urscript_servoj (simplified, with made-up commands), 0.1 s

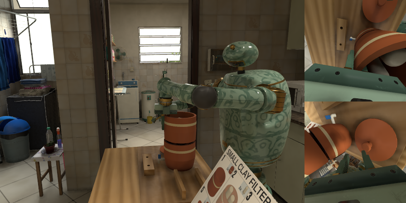R joints 53 52 -54 106 -99 85 5, 421 -144 106, -18 70 -69, 8 -69 -72, 39. L joints 105 18 -90 92 -124 113 -55, 492 44 217, 4 3 -100, -100 4 -4, 10. Torso joints 301. Base. Camera 635 1065 540, -8 -98 -18, -100 8 -2
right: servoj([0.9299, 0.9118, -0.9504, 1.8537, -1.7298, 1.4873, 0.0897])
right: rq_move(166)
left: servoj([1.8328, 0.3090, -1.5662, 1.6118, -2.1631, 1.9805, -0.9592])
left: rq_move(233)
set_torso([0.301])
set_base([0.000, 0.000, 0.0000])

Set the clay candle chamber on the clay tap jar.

right: servoj([0.9283, 0.9131, -0.9499, 1.8564, -1.7299, 1.4857, 0.0909])
left: servoj([1.8306, 0.3004, -1.5711, 1.5867, -2.1412, 1.9938, -0.9848])
left: rq_move(255)
set_base([0.000, 0.000, -0.0001])
